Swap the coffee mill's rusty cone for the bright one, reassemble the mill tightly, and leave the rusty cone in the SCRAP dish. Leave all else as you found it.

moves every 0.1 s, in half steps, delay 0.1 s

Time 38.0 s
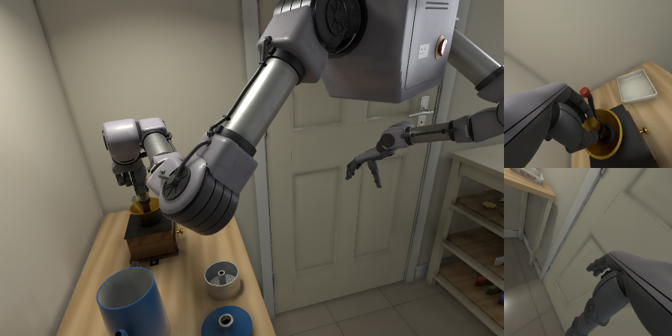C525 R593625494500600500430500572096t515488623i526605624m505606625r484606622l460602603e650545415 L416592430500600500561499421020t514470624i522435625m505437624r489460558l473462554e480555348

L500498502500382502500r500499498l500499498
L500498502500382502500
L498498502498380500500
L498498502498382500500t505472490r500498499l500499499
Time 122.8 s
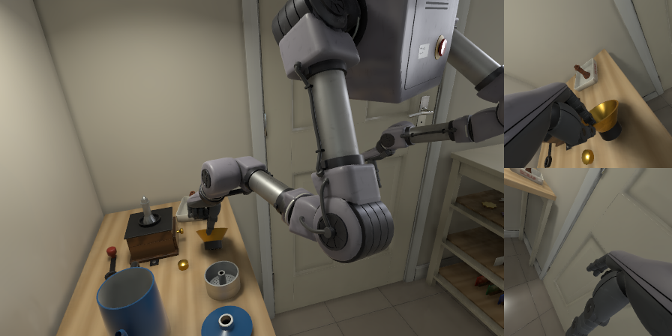C525 R593625494500600500430500572096t515488623i526605624m505606625r484606622l460602603e650545415 L461617418484598493546501411000t514462624i520452625m505455562r488457555l472460551e533562339

L506518471519502509500
L504520472517500509500t506484495i499512495
L502520474517500509500
L503520478515502508500
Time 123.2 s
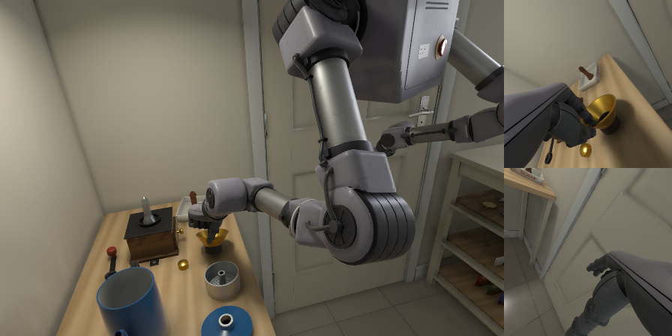C525 R593625494500600500430500572096t515488623i526605624m505606625r484606622l460602603e650545415 L461620412478597506544515412000t514463624i520453624m505455562r488457555l472460551e533553329

L504514486509502505500
Li499510496
hold
hold
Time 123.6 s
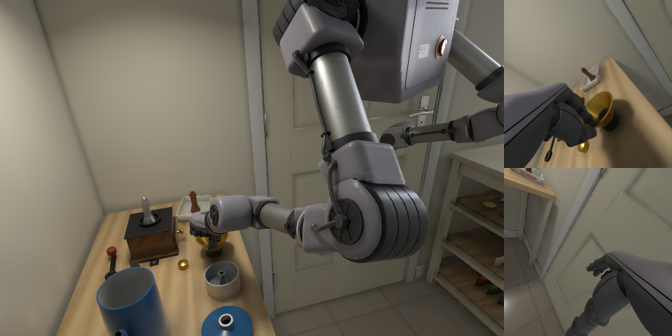C525 R593625494500600500430500572096t515488623i526605624m505606625r484606622l460602603e650545415 L462622410475596512543522412000t514464625i520453625m505455562r488457555l472460551e534551327

L498504500t504487496i499508497
L498502500498498500500t502496499i500503499
Lt500501500i500499500
hold
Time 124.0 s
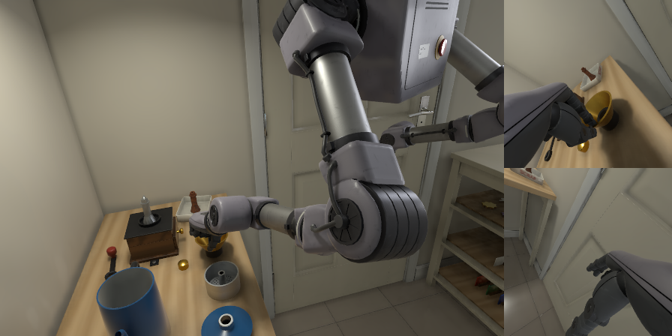C525 R593625494500600500430500572096t515488623i526605624m505606625r484606622l460602603e650545415 L462622410475596511543521412000t514465625i520453625m505455562r488457555l472460551e534552327

hold
Lt501499499i500497501
Lt501501499i501494502
Lt501504499i501487502m500501503r500501503l500501502
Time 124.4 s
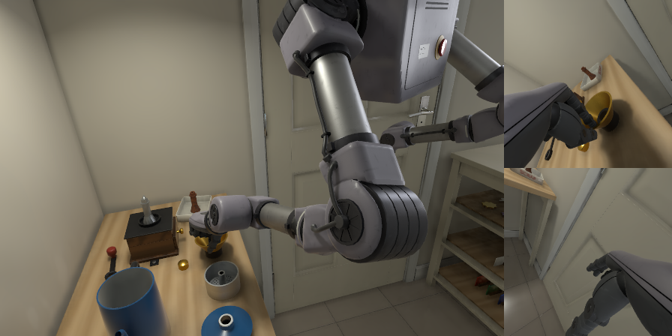C525 R593625494500600500430500572096t515488623i526605624m505606625r484606622l460602603e650545415 L462622410475596511543521412000t513468625i520454624m505455562r488457555l472460551e534552327

Lt502507499i502479500m500502507r500502506l501502505
L502498500t502511499i502484499m500502507r500502507l501502506
L506480499t502511499i501490500m500501507r500502506l500501505
L511462496500502500500i500497501m500500505r500501504l500501504
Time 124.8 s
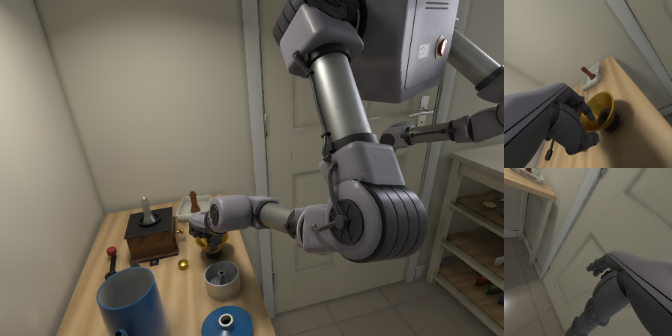C525 R593625494500600500430500572096t515488623i526605624m505606625r484606622l460602603e650545415 L462622410475596511544521412017t515478624i522434625m505457569r489459562l473462556e534551326

L508458499496508497500t500502500r500500503
L503466505493516493500t499497501
L497480518488528488500t499494501m500500501r500500501
L494492523484536483500t499494501
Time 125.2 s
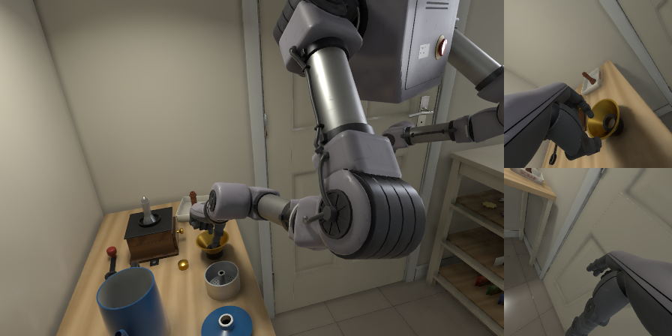C525 R593625494500600500430500572096t515488623i526605624m505606625r484606622l460602603e650545415 L464614410479597509537517409021t515481624i522433626m505457573r489460566l473463559e523544321

L492496527485540480500t500495500
L492498527487542480500t500496500
L492498525489540480500
L495498521491534482500
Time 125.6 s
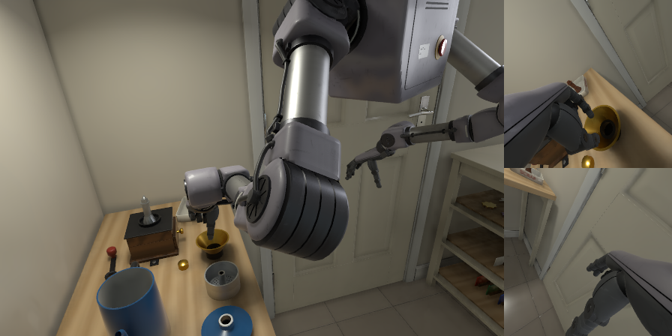C525 R593625494500600500430500572096t515488623i526605624m505606625r484606622l460602603e650545415 L463614416493600503511504401015t515474624i522433626m505457574r489460566l473463559e503543323

L498498514494520487500
hold
hold
L502502498500500500500
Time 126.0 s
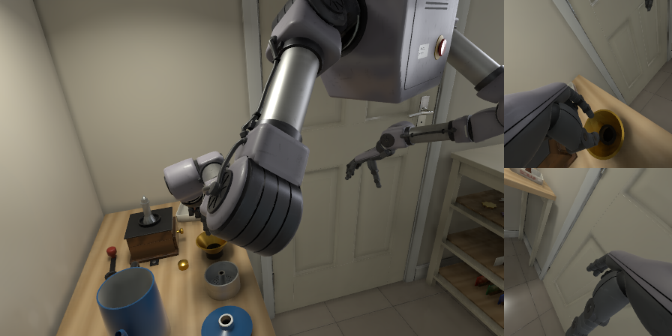C525 R593625494500600500430500572096t515488623i526605624m505606625r484606622l460602603e650545415 L462613418500600500498500400014t515474624i522433626m505457574r489460566l473463559e498544325

L500500500
L500500500
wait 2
Lt500501500i500498500m500500501
Lt500509502i501489502m500499512
Lt500523502i502477502m500488533
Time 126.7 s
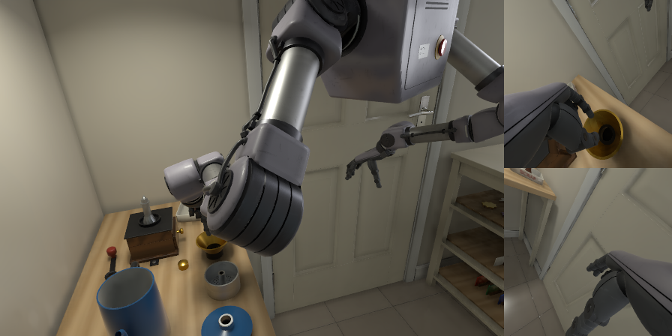C525 R593625494500600500430500572096t515488623i526605624m505606625r484606622l460602603e650545415 L462614418500600500498500400015t515474624i522432626m505457575r489460566l473463559e498544325

Lt500532499i503468499m500458546
Lt500529497i502476497m500445537
Li501485497m500456517
Lm500474502
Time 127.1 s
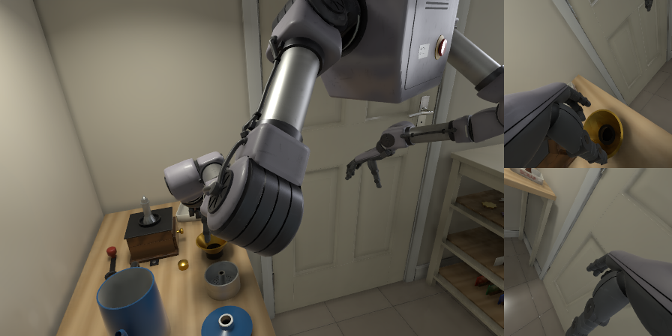C525 R593625494500600500430500572096t515488623i526605624m505606625r484606622l460602603e650545415 L462614418500600500498500400089t515509624i525399626m505411626r489460566l473463559e498544325

hold
hold
L502518498m500498499
L504536499
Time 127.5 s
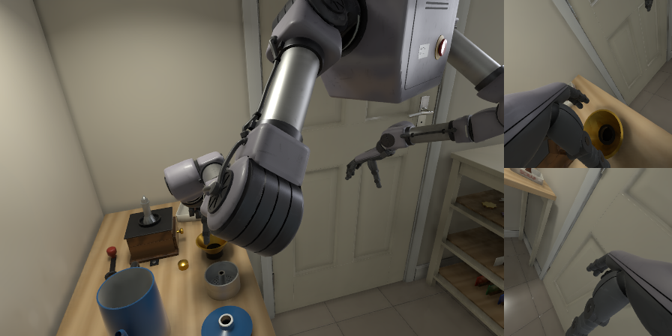C525 R593625494500600500430500572096t515488623i526605624m505606625r484606622l460602603e650545415 L462614418500600500498500400096t515512623i526394624m505394626r489460566l473463559e499545326

L506546501
L502542500
L500534500
L498526500t500493501i499506501m500502500
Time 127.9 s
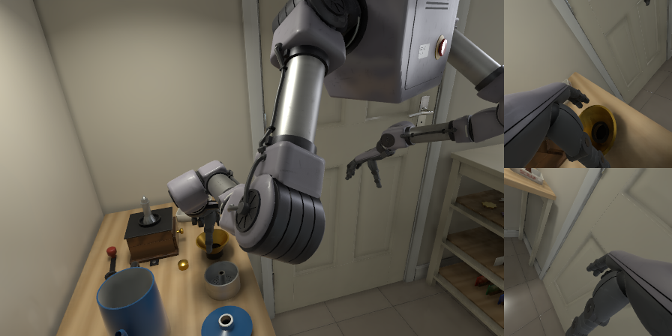C525 R593625494500600500430500572096t515488623i526605624m505606625r484606622l460602603e650545415 L463622418500600500498500400096t515512623i526394624m505394625r489460566l473463559e507553331

L500516500t500490501i499509501m500506500
Lt500491501i499508501m500509500
Lt500495500i500503500m500506500
Lt500499500i500500501m500506500
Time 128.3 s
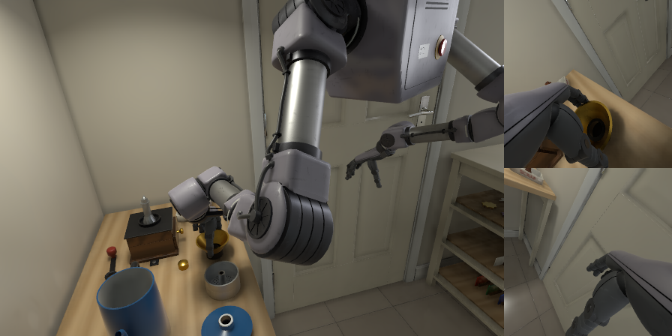C525 R593625494500600500430500572096t515488623i526605624m505606625r484606622l460602603e650545415 L463625417500600500498500400088t515504624i525402625m505401625r489460566l473463559e508555332

Lt500489501i499507501
Lt501474501i499515502m500510500r500500497l500500498
Lt501466499i499519501m500513500
Lt501475500i499514501m500508500r500500497l500500497
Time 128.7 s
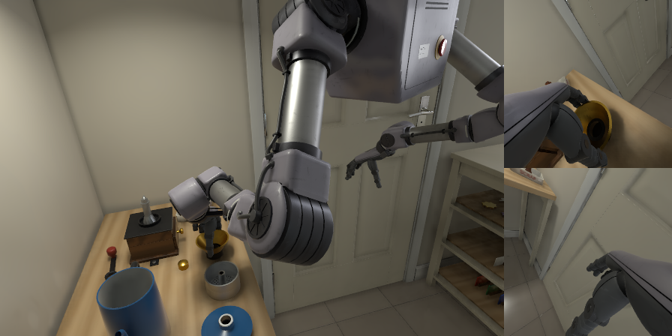C525 R593625494500600500430500572096t515488623i526605624m505606625r484606622l460602603e650545415 L463625417500600500498500400082t514501624i525402625m505406625r489460564l473463558e508555332

Lt502482501i499510501m500504500r500500497
Lt502488501i499508501m500502500l500500498
Lt502492501i499507501m500501500r500500497l500500498
Lt502494501i499506501m500500501r500499497l500500498
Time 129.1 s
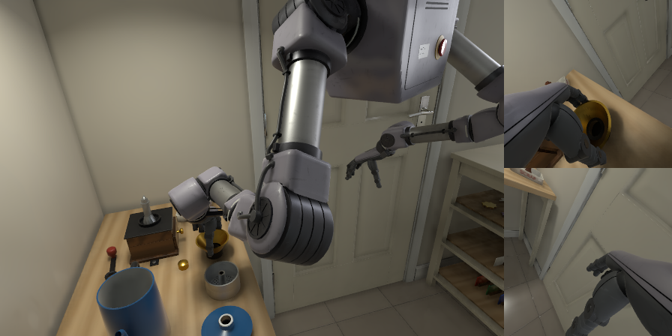C525 R593625494500600500430500572096t515488623i526605624m505606625r484606622l460602603e650545415 L463625417500600500498500400082t515501624i525402625m505405625r489460561l473463556e508555332

Lt501495501i499505501m500499500l500499498
Lt501496501i500504501r500499499
L500496500t500493501i499506502r500499501l500499500
L500482500t501489501i499508502m500503500r500499500l500499499
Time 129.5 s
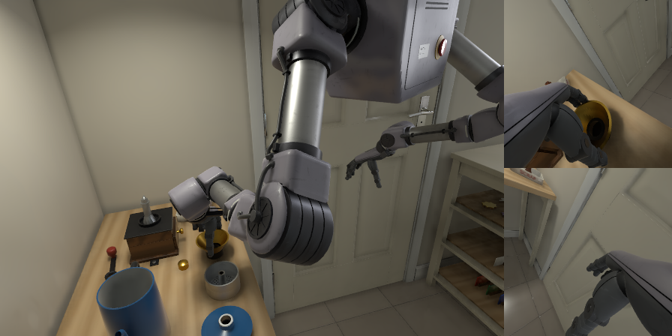C525 R593625494500600500430500572096t515488623i526605624m505606625r484606622l460602603e650545415 L463625418500600500498500400085t515502624i525401625m505404625r488459558l473462553e508555332

L500468500t501484501i499511502m500505500r500499499
L498474500t501479500i499514501m500508500r500499498l500499498
L500488500502500500500
Lt501481501i499512501m500506500r500500498l500499499
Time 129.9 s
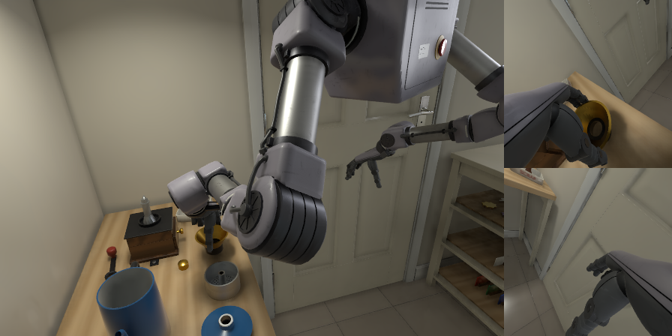C525 R593625494500600500430500572096t515488623i526605624m505606625r484606622l460602603e650545415 L463621417500600500498500400082t515501624i525403625m505405625r488457557l472461552e505551329

Lt501486501i499509501m500504500r500500499
L498494502t501491501i499506501m500501500
L495468507500498500500t501493501i500505501m500499500
L488438514500494502500t501495501i500504501r500500501l500500501
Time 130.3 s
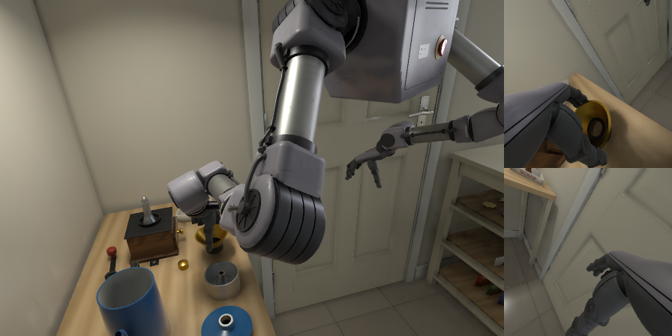C525 R593625494500600500430500572096t515488623i526605624m505606625r484606622l460602603e650545415 L463620418500600500499500400083t515501624i525402625m505405625r488457556l472460551e503550328

L474416526500492502500t501496501m500499500r500501502l500501502
L462408539500490502500t501493501i499506501m500501500r500501503
L448410547500488500500t500488501i499508501m500503500r500500501
L438414547500486502500t500483501i499511502m500506500l500500499
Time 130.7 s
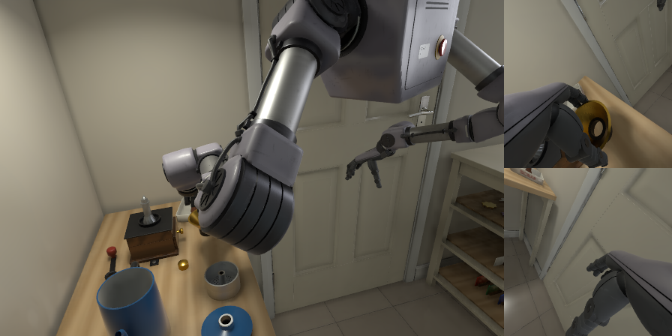C525 R593625494500600500430500572096t515488623i526605624m505606625r484606622l460602603e650545415 L457603424499600500505500400084t515502624i525402625m505404625r488458558l472461553e489541327

L427420542500486502500t501482501m500506500r500499498
L422426535500486502500t501485501i499509502m500505500l500499498
L415432526500488502500t501486501m500504500
L406438518500488502500t501487501r500500499
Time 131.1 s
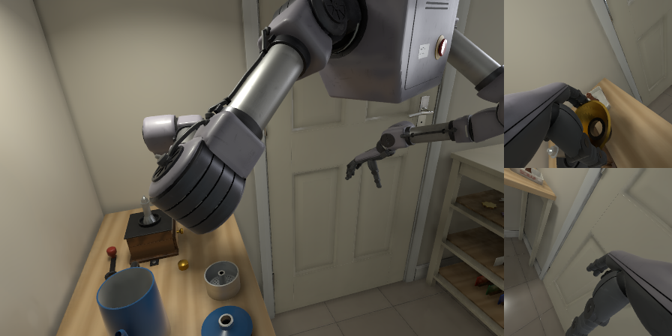C525 R593625494500600500430500572096t515488623i526605624m505606625r484606622l460602603e650545415 L442587432498600499515500401083t515501624i525402625m505404625r488457557l472460551e476537334

L400448505500488502500i499510501
L400458493500488502500t502486501
L416480483500492502500
L438502483500494502500
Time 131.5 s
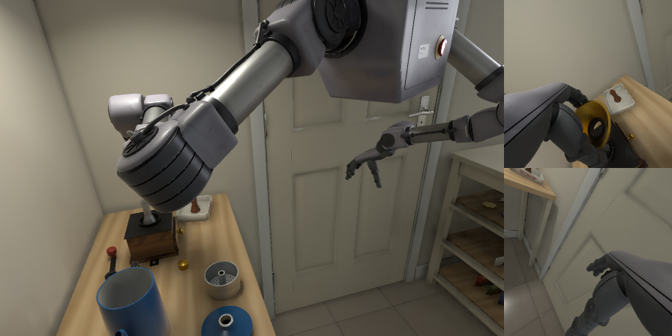C525 R593625494500600500430500572096t515488623i526605624m505606625r484606622l460602603e650545415 L422577432498600499523499403083t515501624i525403625m505405625r488457556l472460551e467532338

L469510489t501488501i499508501m500503500
Lt500489501i499507501
Lt500490501m500502500
Lt500491501
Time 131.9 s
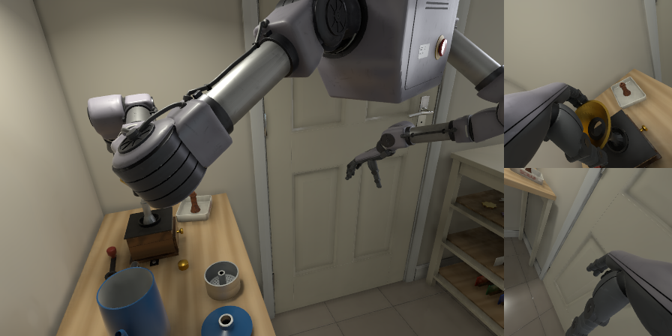C525 R593625494500600500430500572096t515488623i526605624m505606625r484606622l460602603e650545415 L416579430497600499524499403083t515501624i525402625m505404625r488457556l472460551e467534339

L500500500i499506501
L500508502499500504500t501491501m500502500
L500518502499500506500i499507501
L502532502499500506500
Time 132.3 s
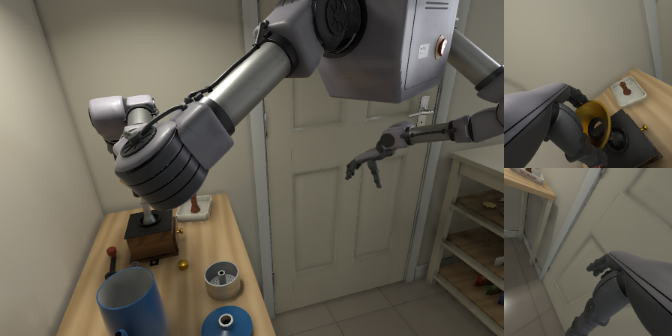C525 R593625494500600500430500572096t515488623i526605624m505606625r484606622l460602603e650545415 L416580431495600498524500403083t515502624i525402625m505404625r488457556l472460551e469537340

L500544500
L500556500
L498564500
L500568500
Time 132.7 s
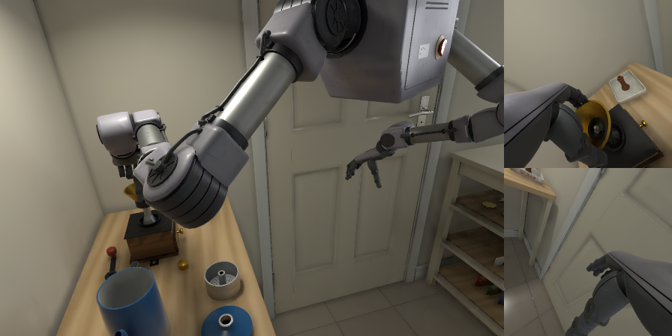C525 R593625494500600500430500572096t515488623i526605624m505606625r484606622l460602603e650545415 L416592430494600498524500403083t515502624i525402625m505404625r488457556l472460551e475548345

L500564500
L500550500
L500530502
L498514500
